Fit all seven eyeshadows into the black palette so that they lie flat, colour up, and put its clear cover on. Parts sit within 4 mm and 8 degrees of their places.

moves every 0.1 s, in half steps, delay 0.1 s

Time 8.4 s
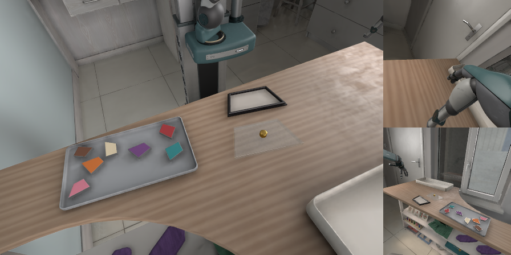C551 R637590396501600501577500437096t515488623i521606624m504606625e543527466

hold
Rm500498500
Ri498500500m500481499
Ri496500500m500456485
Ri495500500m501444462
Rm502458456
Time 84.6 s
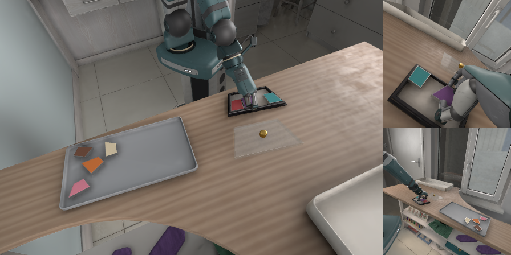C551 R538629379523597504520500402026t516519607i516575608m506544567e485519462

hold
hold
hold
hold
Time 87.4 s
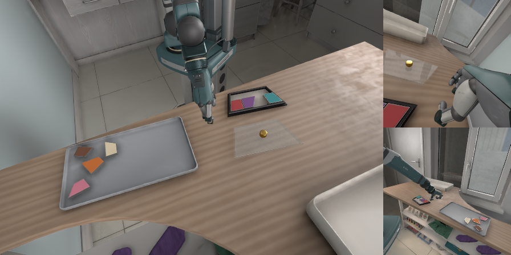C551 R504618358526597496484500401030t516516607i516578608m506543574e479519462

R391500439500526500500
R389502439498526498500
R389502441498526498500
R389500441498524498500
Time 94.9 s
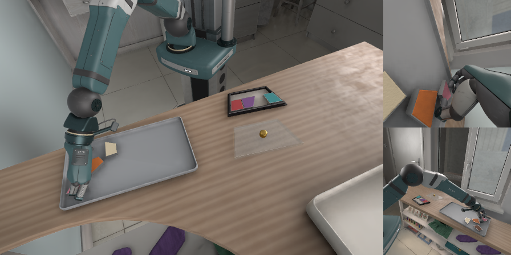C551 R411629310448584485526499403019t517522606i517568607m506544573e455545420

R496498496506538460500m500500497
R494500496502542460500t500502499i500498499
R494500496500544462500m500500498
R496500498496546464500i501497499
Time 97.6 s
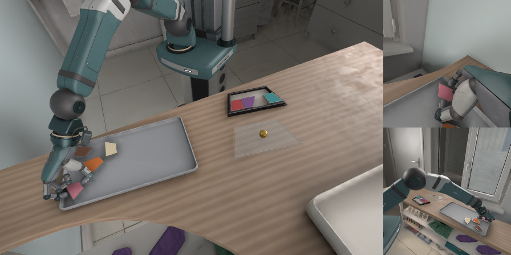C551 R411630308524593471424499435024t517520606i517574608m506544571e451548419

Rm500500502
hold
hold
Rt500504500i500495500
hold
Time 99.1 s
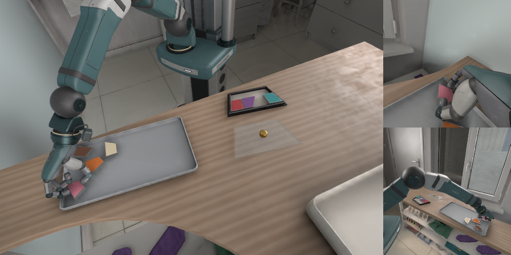C551 R413627309524593472424499435018t517523607i517568608m506544570e452546420

R588464552500490500500
R599464559500490498500
R605468561500488498500
R609476561500486498500
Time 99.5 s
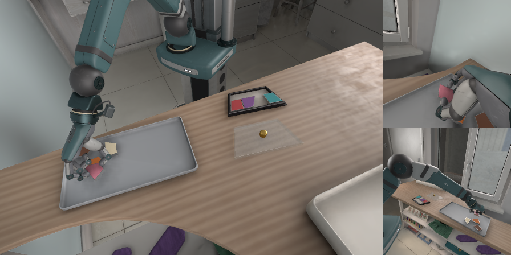C551 R429620319526593472428499430018t517524607i517568608m506544568e460534430

R611486563502486498500
R611494563502484498500
R613498563502482498500i500496499m500500499
R613498561500482498500
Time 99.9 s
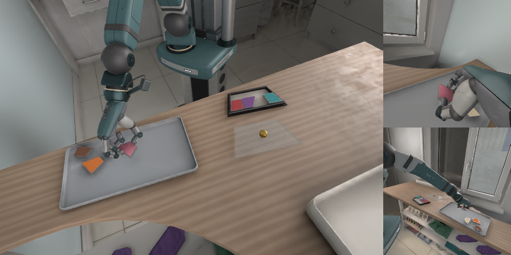C551 R451616332529592475436500423018t517524607i517568608m506544567e469525444

R613500561500482498500
R613500563500480498500
R615500563502478498500
R615500561502478498500
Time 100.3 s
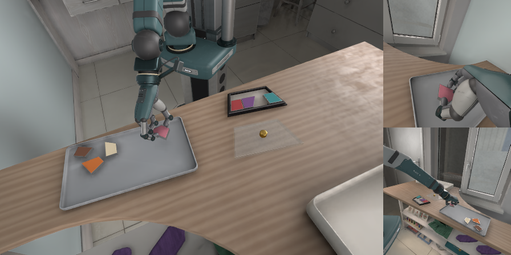C551 R473616345533592478446499416017t517524607i517568608m506544567e475520455

R615500561502476498500
R617500563500474498500
R617500563500474498500
R617500563500472498500
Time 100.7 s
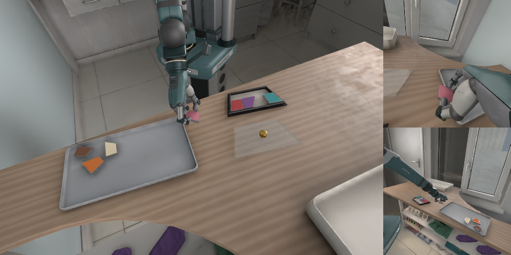C551 R495616358536592485461500408017t517524607i517568608m506544567e478518466

R617500563502472498500
R617498563502470498500
R617504563502470498500
R617510563500470496500
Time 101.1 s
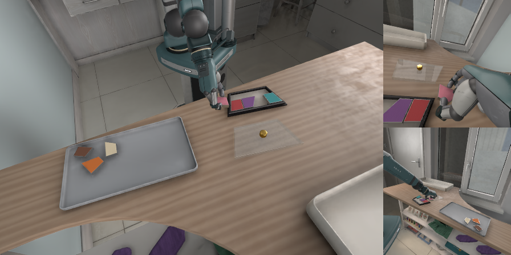C551 R517616371539592492480501402017t517524607i517568608m506544567e478518473

R613520563502470496500
R605526559502472498500
R592530552502476498500
R578528544500480498500
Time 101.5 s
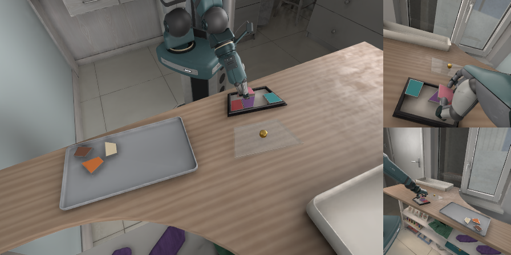C551 R538620384541591501500501400017t517524607i517568608m506544567e480518472

R564524537500484498500
R549518528500488498500
R533512518500492498500
hold
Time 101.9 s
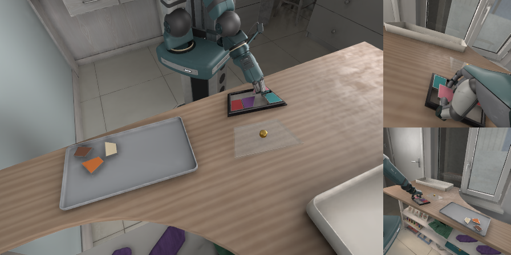C551 R549625391541591506511501401017t517524607i517568608m506544567e484518468

R506502504
R502500502
hold
hold
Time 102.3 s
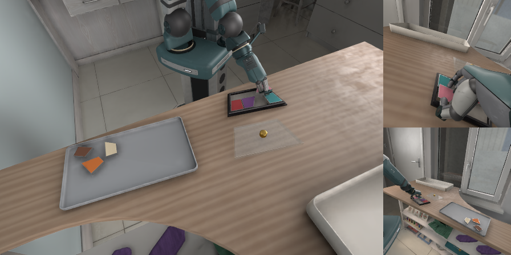C551 R552626392542591507513501401017t517524607i517568608m506544567e485518468

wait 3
R500502500
R500504500500498502500
R500506500
R500506500
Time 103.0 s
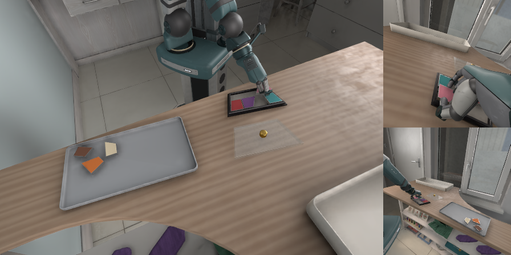C551 R552626392541591507514501401017t517524607i517568608m506544567e485518467

R500506500
R500506500
R500504500
R500504500
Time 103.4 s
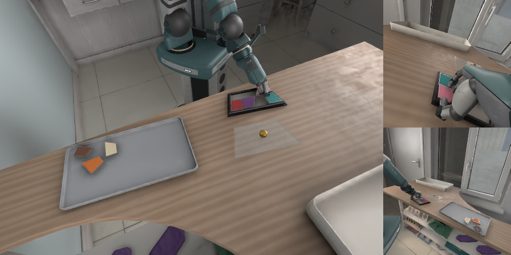C551 R553627392541591507514501401017t517524607i517568608m506544567e486519467

hold
R500502500
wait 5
Rt500501499i500498499
Rt500499500i500499500
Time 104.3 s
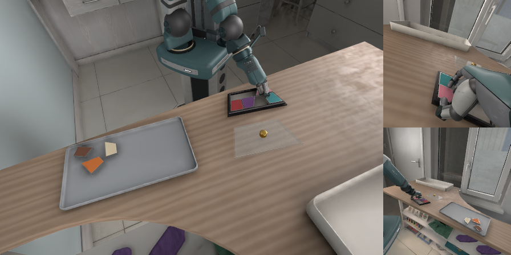C551 R553628392541591507514501401017t517524607i517569608m506544567e486519466

Rt500498500i500502500
Rt499496501i499504500
Rt499497500i499505500m500500502
Rt500499500m500500504
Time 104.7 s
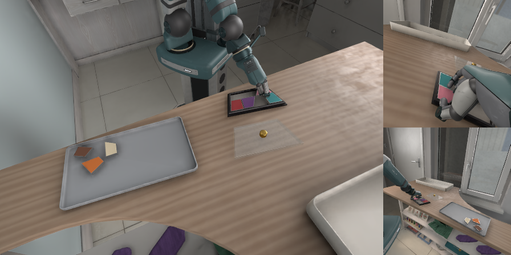C551 R553628392541591507514501401020t517522607i517570608m506544567e486519466

Rm500500506
Rm500500505
hold
Rm500500502
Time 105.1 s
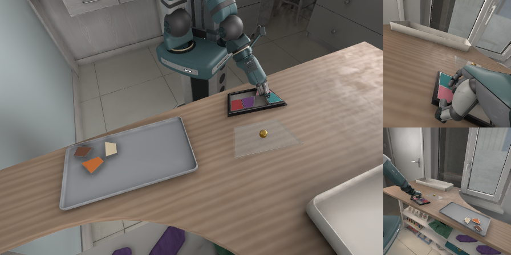C551 R553628392541591507514501401023t517521607i516573608m506543572e486519466

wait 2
R488486495500504498500t499491505i499510507
R472470491500508498500t499486513i499520517
R445458483500516498500t499476516i499528514
R423456476502522498500t499475511i500519507
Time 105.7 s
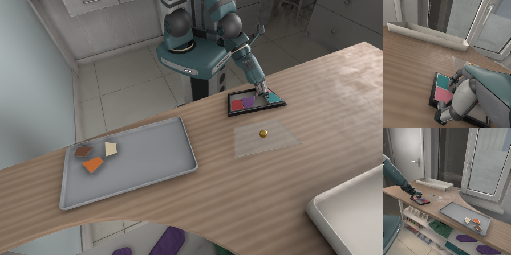C551 R550625391542591506511501401035t516514613i515584617m506543574e484518468

R405458470504528498500t502482504
R395460465504532498500t500492500i501504500
R390470461502534498500t499497499
R386482459502536498500
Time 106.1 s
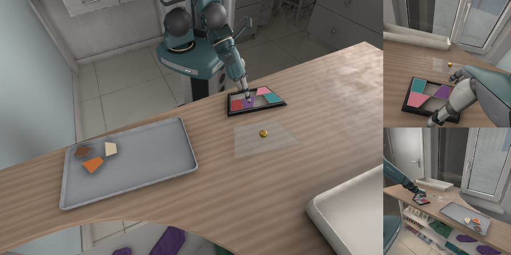C551 R533617386544590500492503400070t517489624i515604624m506543574e477517478

R382494459502538498500i500501500
R382498457502538498500
R382500457502536498500
R382500455502536498500
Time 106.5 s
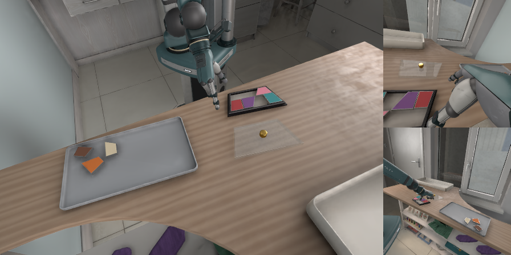C551 R511614377545589490468506406072t515488623i516605624m506543574e476517481

R380500454500536498500
R380498454500534498500
R380500456500534498500
R380500454500532498500
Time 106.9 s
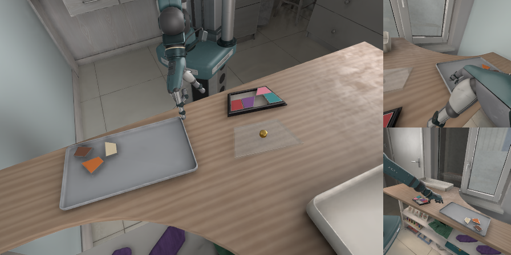C551 R489614368543588480446508416072t515488623i516606624m506543574e477517477

R380500454500532498500
R382500457500530498500
R382502459500528498500
R384506459500526498500
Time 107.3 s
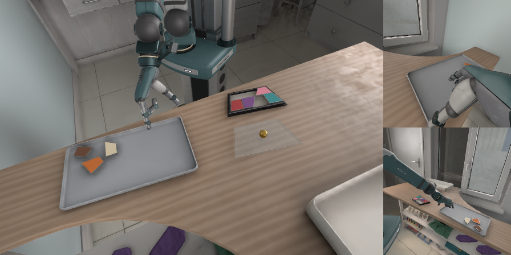C551 R466614358540587472429510430072t515488623i516606624m506543574e475518468

R392514461500524498500
R401520465500522498500
R417520470498518498500
R431518477498514498500
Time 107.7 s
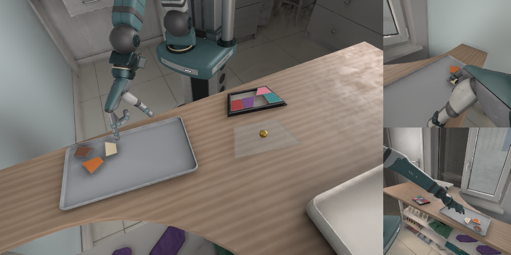C551 R448615351537587466420512441072t515488623i516606624m506543574e470520457

R447514484500510500500
R460510488500508500500
R476506495
hold
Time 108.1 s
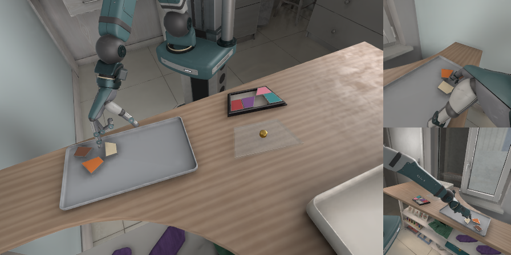C551 R435619346535586463415513449072t515488623i516606624m506543574e466523451

hold
hold
R498502500
R500512500
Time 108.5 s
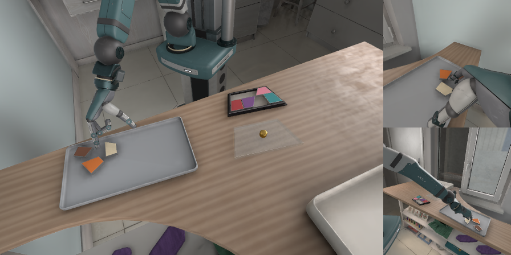C551 R433619345535586462414513450072t515488623i516606624m506543574e466523450

R500522500
R500524500
R500518500
R508510504500498500500
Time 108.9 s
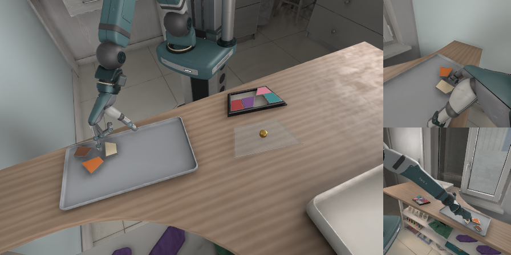C551 R433623345535586462414513450072t515488623i516606624m506543574e465524449

R518504507
R526500509500496500500
R528500509500496500500
R526500509500496500500
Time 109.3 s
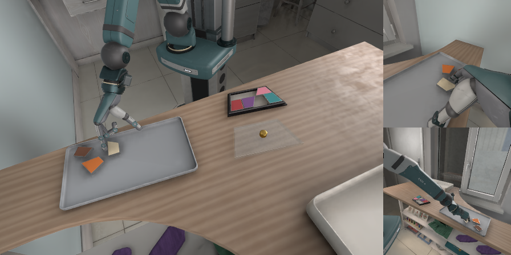C551 R437624347535586463415512448072t515488623i516606624m506543574e466523449

R520498507500496500500
R512488503
R504480500
R500476500
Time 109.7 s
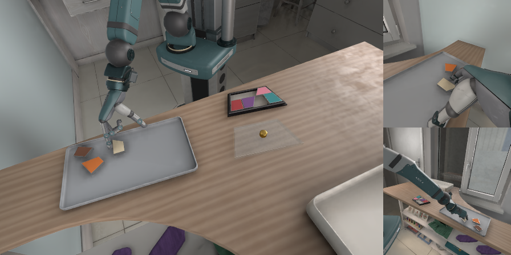C551 R440623348536586464416512446072t515488623i516606624m506543574e467522451

R502478500
R502486500
hold
hold
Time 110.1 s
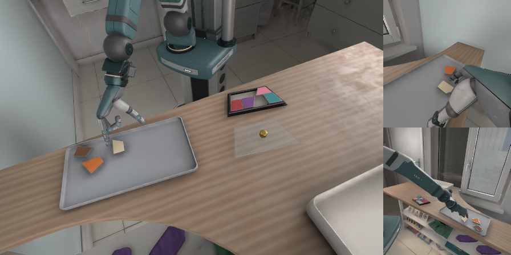C551 R440619348536586464416512446072t515488623i516606624m506543574e468521454

hold
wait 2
R498500496504492506500t500508502i499492502
R496500494505482514500t500516501i499483500
R494498490509472522500t500516498i500484498
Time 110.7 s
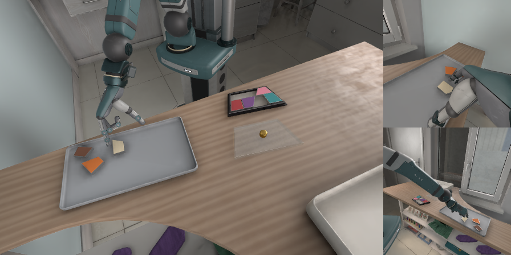C551 R440619348535587466418511444066t515492624i515601625m506543574e468522453

R493498486511464529500t500512495i500488493
R491498482515458533500t500510489i501489484
R491500482515454533500t501510488i500493490
R491498482514454535500t500505499i500497499m500500499
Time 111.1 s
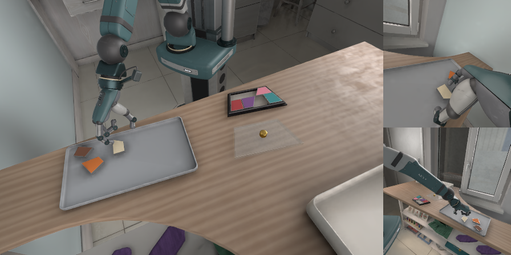C551 R438619345523596482435501424037t515510617i516580614m506543574e467523450

R493498484514454535500t500500497i500499496m500500501
R493502484515456531500t500500497i500500499m500500501
R493504486513460529500t500504494i500497497m500500499
R495510488509466524500t500502495i500500497m500500499
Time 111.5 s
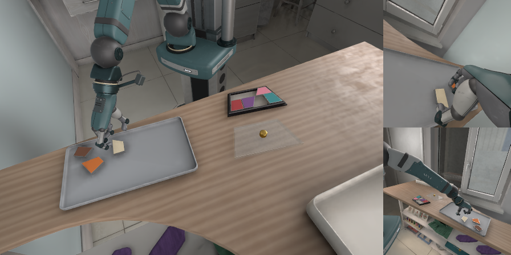C551 R436619342504600496462498407033t516513612i515579611m506543575e466524446

R496514490507472520500t499500501i500499499
R496518492505478514500t500501501i501498499m500500498
R496516494506484510500t500500498i500501499m500500501
R498508498502492506500
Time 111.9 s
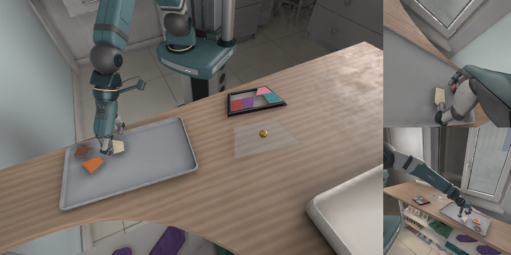C551 R434623340491600501481499402030t515515611i516577609m506543573e465526442

hold
hold
R500500500500500500500
R500504500
R500516500
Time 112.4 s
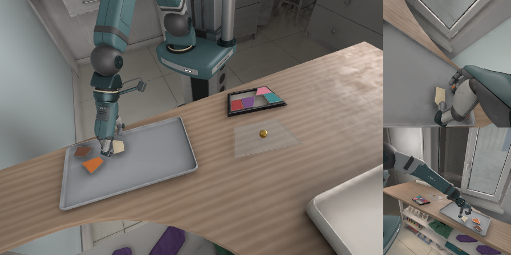C551 R434623340489599501483499401031t516515607i516579608m506543574e465527442

R502528500
R502530498
R500524500500502498500
R496514500498512492500
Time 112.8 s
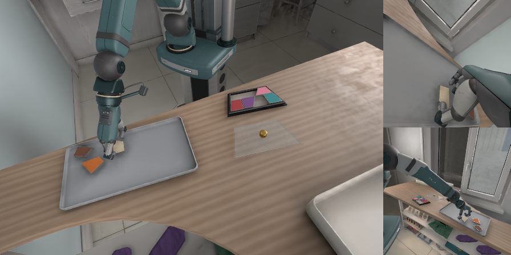C551 R434628340489599501483499401031t516515607i516579608m506543574e464528440

R494506500497522484500
R494500500493532478500
R492500500491536476500
R490500502489538475500
